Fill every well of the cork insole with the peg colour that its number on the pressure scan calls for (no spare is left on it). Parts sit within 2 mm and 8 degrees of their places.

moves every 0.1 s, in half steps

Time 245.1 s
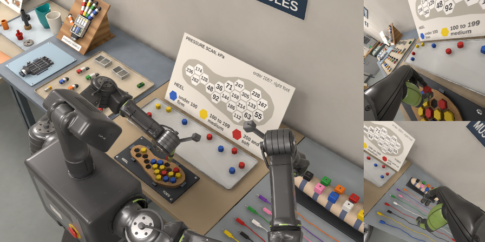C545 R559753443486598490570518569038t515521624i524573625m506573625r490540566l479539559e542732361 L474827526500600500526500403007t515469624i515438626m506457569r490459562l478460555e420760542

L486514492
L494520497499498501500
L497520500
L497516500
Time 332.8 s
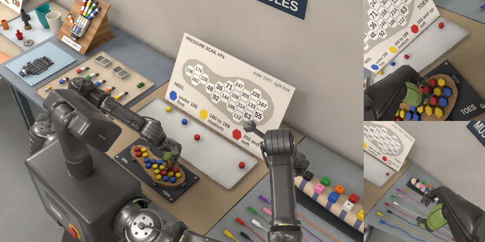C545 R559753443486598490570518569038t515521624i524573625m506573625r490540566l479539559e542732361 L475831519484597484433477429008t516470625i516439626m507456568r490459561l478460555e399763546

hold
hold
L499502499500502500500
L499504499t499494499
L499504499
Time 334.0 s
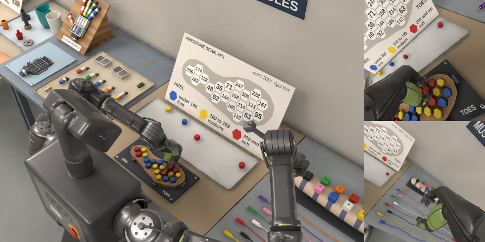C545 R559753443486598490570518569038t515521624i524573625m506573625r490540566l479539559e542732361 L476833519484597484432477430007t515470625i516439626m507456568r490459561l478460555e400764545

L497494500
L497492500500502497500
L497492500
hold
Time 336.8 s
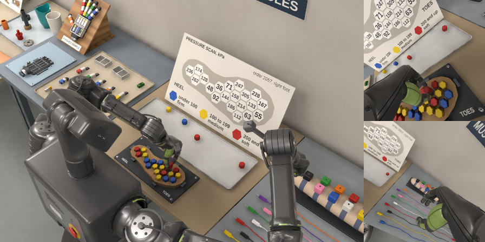C545 R558753443486598490570518569038t515521624i524573625m506573625r490540566l479539559e542732361 L477828520486598483436478426008t515470625i515439626m507456568r490459561l478460555e400761546

L543494516504494499500
L561496523507492496500
L577496527508490494500
L585496530508488494500
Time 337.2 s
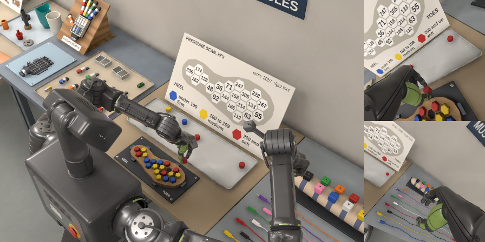C545 R559753443486598489570518569038t515521624i524573625m506573625r490540566l479539559e542732361 L492827525489599487441483421008t515470625i515439626m507456568r490459561l478460555e411762544

L588498530508488494500e576498476
L588498530508488494500
L589496531510486493500
L589498531510488493500
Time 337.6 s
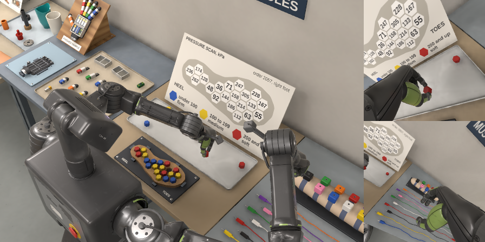C545 R559753443486598490570518569038t515521624i524573625m506573625r490540566l479539559e542732361 L512827532494600492449490415008t515470625i515439626m507456568r490459561l478460555e427762538

L589498531510488493500
L587498531510488493500
L580500527508488494500
L568502525508490494500
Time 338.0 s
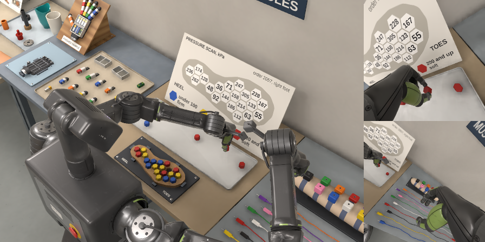C545 R559753443486598490570518569038t515521624i524573625m506573625r490540566l479539559e542732361 L531827539498600498456497410008t515470625i515439626m507456568r490459561l478460555e443763526

L548506519506494494500
L528510511504496496500
L511520506
L501526501
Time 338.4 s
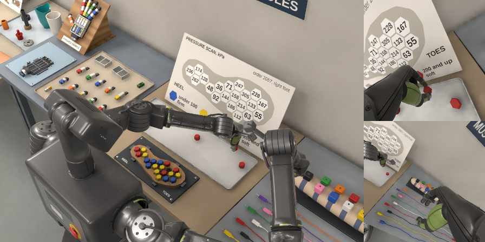C545 R559753443486598490570518569038t515521624i524573625m506573625r490540566l479539559e542732361 L537831541500600500458500409008t515470625i515439626m507456568r490459561l478460555e451765517

L496524501
L497518500e510504487
L497512500
L497504500
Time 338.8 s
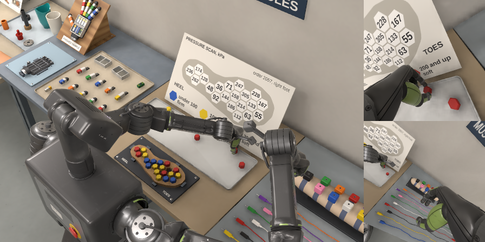C545 R559753443486598490570518569038t515521624i524573625m506573625r490540566l479539559e542732361 L538835541500600500458500409008t515470625i515439626m507456568r490459561l478460555e452766515

L496502499
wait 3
Lt501497499i501502499
Lt500499500i500500501
Lt500502500i500498500
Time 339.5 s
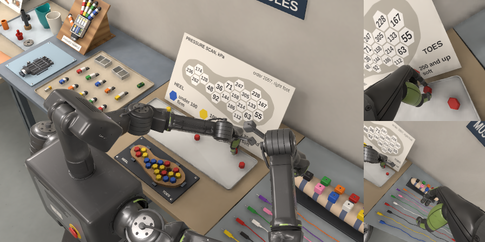C545 R559753443486598490570518569038t515521624i524573625m506573625r490540566l479539559e542732361 L538835541500600500458500409009t515470625i515438627m507456568r490459561l478460555e452767515

Lt500505500i499496500
Lt500510500i499490499m500500502r500500501l500500501
Lt500507499r500500502l500500502
Lt500503499i500495499r500500503
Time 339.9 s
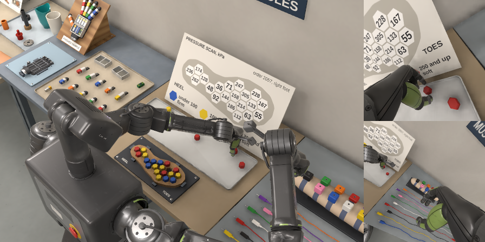C545 R559753443486598490570518569038t515521624i524573625m506573625r490540566l479539559e542732361 L538835541500600500458500409021t515478625i515429626m507456570r490459562l478460557e452767515

Lm499500502
Lt500499500r500500502l501500502
Lm500500502r500500502
Lm500500502
Lm500500502
Lm500500502l500501501
Li500501500
hold
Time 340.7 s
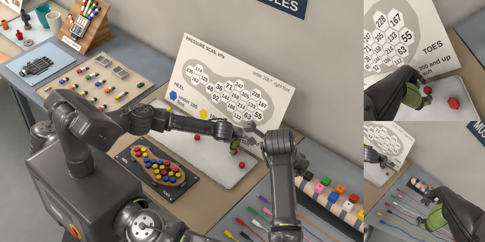C545 R559753443486598490570518569038t515521624i524573625m506573625r490540566l479539559e542732361 L538835541500600500458500409020t515477624i515429625m506457574r490459566l478461560e452767515

L496488501
L496474501
L490470502500502500500
L480478506500506500500
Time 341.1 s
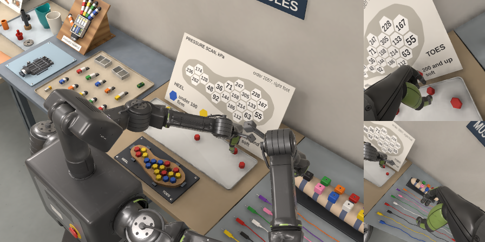C545 R559753443486598490570518569038t515521624i524573625m506573625r490540566l479539559e542732361 L537831542500600500457500410020t515477624i515429625m506456574r490459566l478461560e451765518

L465488516500512500500
L451492525499520499500
L435494532499526499500
L421496538500528500500e415490568
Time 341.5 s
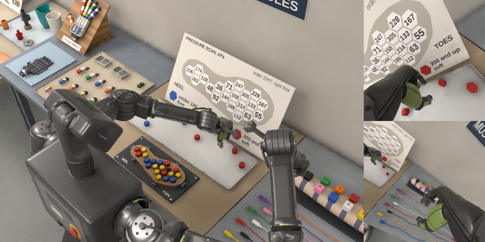C545 R559753443485598490570518569038t515521624i524573625m506573625r490540566l479539559e542732361 L527830547500600500446501416020t515477624i515429625m506456574r490459566l478461560e438764530

L417498539499532501500e407488561
L416498541497532500500e407488552
L421500538499530499500e413490541
L430502535500528500500e424490529
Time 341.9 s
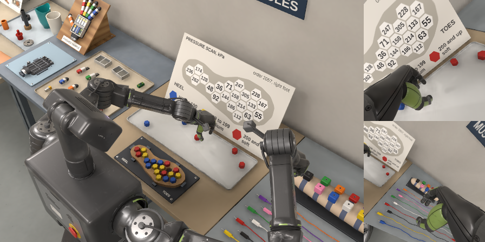C545 R558753443486598490570518569038t515521624i524573625m506573625r490540566l479539559e542732361 L508830556500600500426501433020t515477624i515429625m506456574r490459566l478461560e417761542

L444504526499522501500
L461506517499516501500
L476506510500508500500
hold
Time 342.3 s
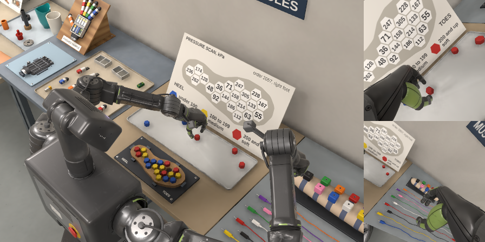C545 R559753443486598490570518569038t515521624i524573625m506573625r490540566l479539559e542732360 L501831560500600500419500441020t515477624i515429625m506456574r490459566l478461560e407761545

hold
hold
hold
L499512501500502500500t500495500i500504500
L500526503
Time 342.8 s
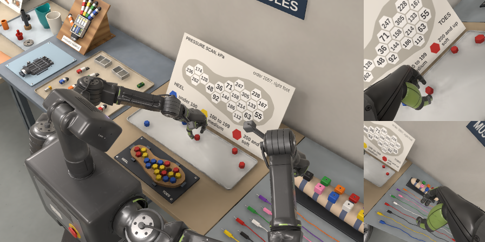C545 R559753443486598490570518569038t515521624i524573625m506573625r490540566l479539559e542732360 L501834560500600500419500441017t515475624i515431625m506456574r490459566l478461560e407761545

L500520503t500495500i500504500
Lt500496500i500504500
Lt500496500i500504500
Lt499496500i500504500
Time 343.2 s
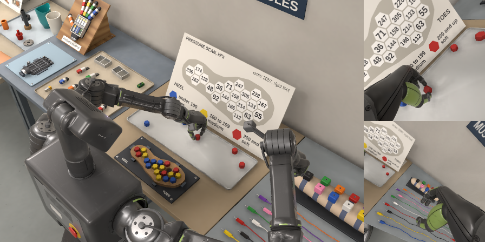C545 R559753443486598490570518569038t515521624i524573625m506573625r490540566l479539559e542732361 L501835561500600500419500441009t516470624i515436625m506456574r490459566l478461560e408763544

Lt499496500i500505500
Lt500498500i500503500
Lt501496499i501504499m500500499l501500499
L497496500m500500497r500500498l501499498
L497484500t501494498i501506498r500500497l501500497
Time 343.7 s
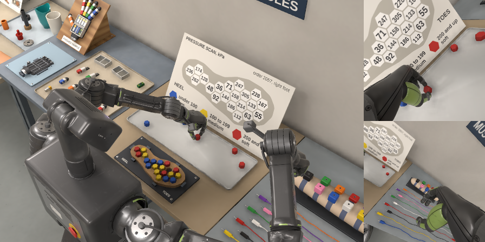C545 R559753443486598490570518569038t515521624i524573625m506573625r490540566l479539559e542732360 L501835561500600500419500441007t515469625i516437626m506456573r490459565l479461559e408763544

L497470497m500500497
L490460487497500500500t500494499i500505499m500500497r500500497l500500498
L483458475497498503500
L470466457494494506500e483476509
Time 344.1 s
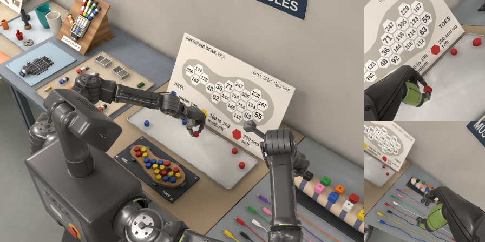C545 R559753443486598490570518569038t515521624i524573625m506573625r490540566l479539559e542732360 L500828558499600499419499441007t515468625i515437626m507456569r490460562l479461556e406759546

L460478438493492507500r500499499l500499499
L448490424493490510500
L442496413492490511500
L442498410489488511500
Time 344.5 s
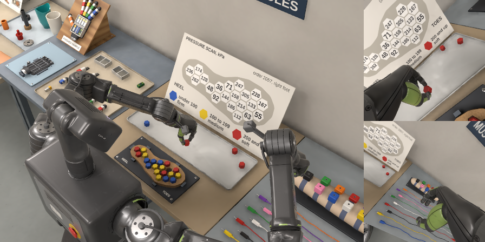C545 R559753443486598490570518569038t515521624i524573625m506573625r490540566l479539559e542732361 L491825544494600495423492436007t515468625i515437626m507456569r490459561l478460555e401757547

L442500410489488511500e494500500
L447502420492490511500
L455502431493492510500
L465506447493494507500
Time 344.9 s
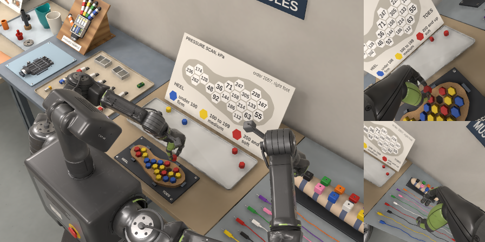C545 R559753443486598490570518569038t515521624i524573625m506573625r490540566l479539559e542732361 L478825524486598487431481431007t515468625i515437626m507456569r490459561l478460555e399758547

L477508466494496506500
L487514485
L494520494
L499518499
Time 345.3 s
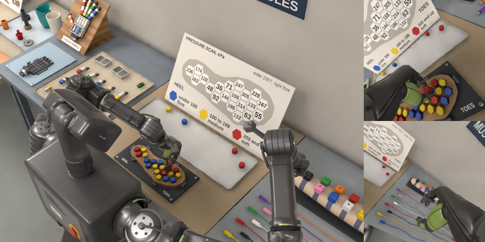C545 R559753443486598490570518569038t515521624i524573625m506573625r490540566l479539559e542732361 L475829519484597484432477430007t515468625i515437626m507456569r490459561l478460555e399761546

L499514501
L497510500
hold
hold
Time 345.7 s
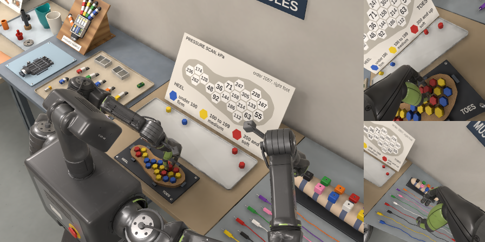C545 R559753443486598490570518569038t515521624i524573625m506573625r490540566l479539559e542732361 L475831519484597484432477430007t515468625i515437626m507456569r490459561l478460555e400762546

hold
L497498500499498499500
hold
L497502497500498500500
